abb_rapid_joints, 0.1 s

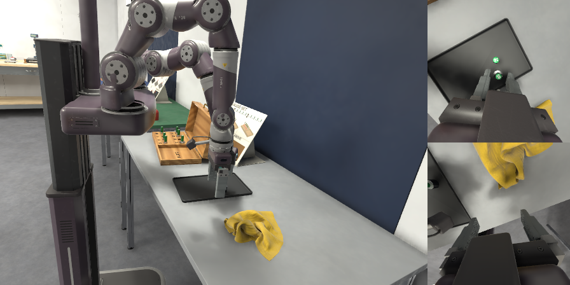R joints 16 27 42 107 1 5 -18, 338 -268 152, -1 0 -100, 1 -100 0, 94. L joints -46 88 -27 95 139 -39 -39, 429 -61 98, 22 36 -90, 85 -52 0, 36. Torso joints 904. Base. Camera 128 -992 562, 24 91 -34, 97 -22 9
T_ROB_R: MoveAbsJ [15.8,26.9,42.2,106.5,1.2,4.7,-17.6], vmax, fine, tool0;
T_ROB_R: g_MoveTo 94.0;
T_ROB_L: MoveAbsJ [-46.0,87.6,-27.4,95.4,138.5,-38.6,-39.4], vmax, fine, tool0;
T_ROB_L: g_MoveTo 36.5;
Set_torso [904.1];
Set_base [0.0,0.0,0.0];

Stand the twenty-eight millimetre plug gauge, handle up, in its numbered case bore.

T_ROB_L: MoveAbsJ [-46.1,88.4,-27.2,94.5,138.4,-38.5,-39.2], vmax, fine, tool0;
Set_base [0.1,0.0,0.0];
